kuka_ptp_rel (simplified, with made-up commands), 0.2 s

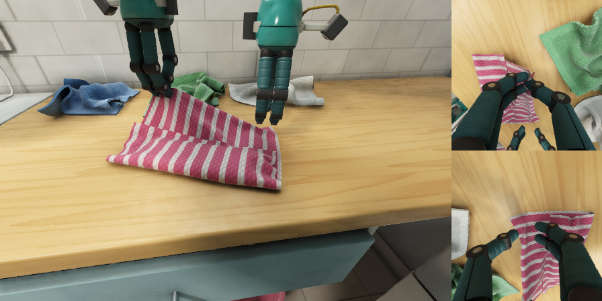R joints 85 50 -74 93 90 -86 -100, 479 -143 932, -2 0 -100, -94 33 2, 26, tips 0 -22 145, 12 21 148, -12 21 148. L joints 105 27 -94 60 -71 79 24, 546 25 959, -2 0 -100, 89 -46 -2, 0, tips 0 5 146, 12 -6 147, -12 -6 147. Torso joints 485. Base. Head -11 35. Camera 195 -17 1059, 80 -16 -57, -19 -98 0

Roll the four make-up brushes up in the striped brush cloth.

R: PTP_REL {A1 -0.82, A2 -0.19, A3 -0.18, A4 -1.28, A5 -0.17, A6 0.43, A7 -2.45}
R: GRIP(23.3)
R: SET_thumb({thumb_x 0.0, thumb_y 1.5, thumb_z -0.2})
R: SET_index({index_x 0.0, index_y -1.1, index_z -1.0})
R: SET_middle({middle_x 0.0, middle_y -0.5, middle_z -1.2})
